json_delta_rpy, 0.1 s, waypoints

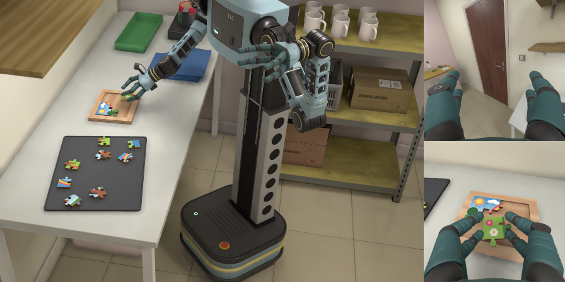R 354 -357 81, 72 -37 -58, -46 -89 0, 34, tips 19 -25 131, 19 25 131, -19 27 131, -19 -27 131. L 361 470 627, 99 -8 -7, -9 -99 -12, 112, tips 19 66 131, 19 -66 131, -19 -66 131, -19 66 131. Base. Camera 1234 1504 1381, -47 -65 -60, -83 56 4

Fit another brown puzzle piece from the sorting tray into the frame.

{"right": {"position": {"x": 12.8, "y": 11.5, "z": 0.0}, "rotation": {"roll": 0.1, "pitch": 0.3, "yaw": 20.5}, "thumb": {"thumb_x": 0.0, "thumb_y": -0.1, "thumb_z": -0.6}, "index": {"index_x": 0.0, "index_y": 0.3, "index_z": 0.1}, "middle": {"middle_x": 0.0, "middle_y": -39.0, "middle_z": -18.0}, "ring": {"ring_x": 0.0, "ring_y": 39.0, "ring_z": -18.0}}, "left": {"position": {"x": 0.1, "y": -0.2, "z": 0.1}}, "base": {"forward": -0.3, "left": -0.4, "turn_left": 0.0}}
